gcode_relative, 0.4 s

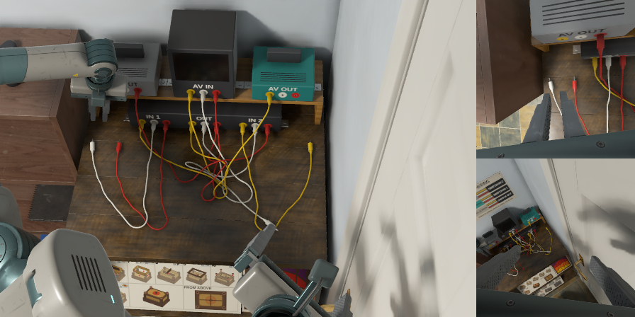R 303 -220 677, 66 30 -69, 5 -93 -36, 128. L 504 558 158, -3 24 -97, 69 -70 -19, 17. Base. Camera -41 -419 1527, 41 38 -83, 66 -75 -1

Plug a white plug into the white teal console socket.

T1 G91 G1 X1.0 Y0.0 Z-0.2
T2 G91 G1 X-2.5 Y15.7 Z-61.0 A2.1 B2.2 C3.8 S17.1
